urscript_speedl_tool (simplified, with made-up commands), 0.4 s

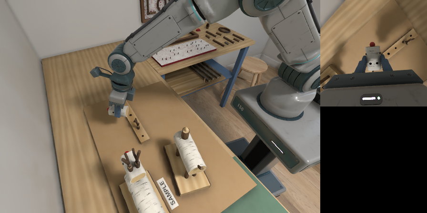R -150 472 433, -22 98 2, 12 0 99, 40. Camera 619, 0 72 69, 100 -1 0

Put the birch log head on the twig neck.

speedl(in_tool([-0.094, -0.070, -0.085, -0.14, -0.01, 0.68]), a=5)
rq_move(186)
